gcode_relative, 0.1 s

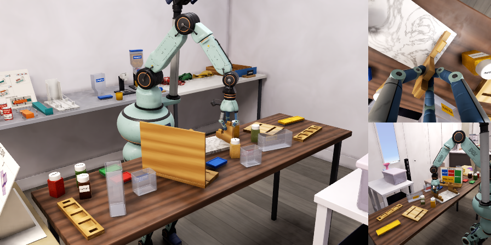R 395 197 895, 0 -4 -100, 12 99 -4, 7, tips 0 -17 147, 5 5 144, -9 5 143. Base. Camera 1556 -1001 1470, -75 59 -31, 62 78 -2

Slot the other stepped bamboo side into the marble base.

G91 G1 X0.0 Y0.0 Z-1.1 A0.0 B0.0 C0.0 S3.2
M100 (thumb) 0.0 1.0 -1.0
M100 (index) -1.5 -1.0 -1.0
M100 (middle) 1.0 -1.0 -1.0
